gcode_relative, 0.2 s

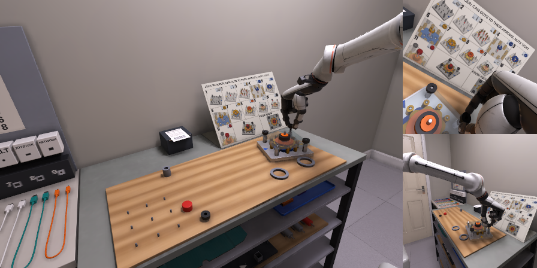R 585 -385 901, -1 2 -100, 94 -34 -2, 9, tips 22 45 176, 22 87 178, 9 64 89, -15 61 80, -31 59 72. Base. Camera 187 414 1257, 71 -56 -42, -65 -76 -8

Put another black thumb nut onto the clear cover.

G91 G1 X-1.1 Y0.1 Z-1.4 A0.0 B0.0 C0.0 S0.0
